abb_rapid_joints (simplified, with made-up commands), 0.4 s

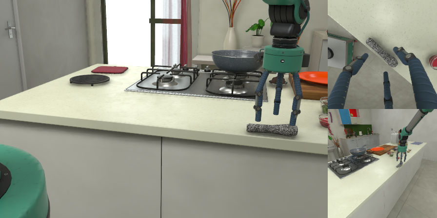R joints -28 33 26 73 0 49 61, 751 391 58, 0 0 -100, 54 84 0, 90. Torso joints 152. Camera 232 -411 366, 22 93 -30, 97 -23 1
MoveAbsJ [-28.4,32.8,25.8,72.6,0.2,48.7,61.0], v10, fine, tool0;
g_MoveTo 89.9;
Set_torso [151.6];

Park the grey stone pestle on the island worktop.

MoveAbsJ [-28.3,35.3,26.8,71.8,0.1,46.1,60.9], v100, fine, tool0;
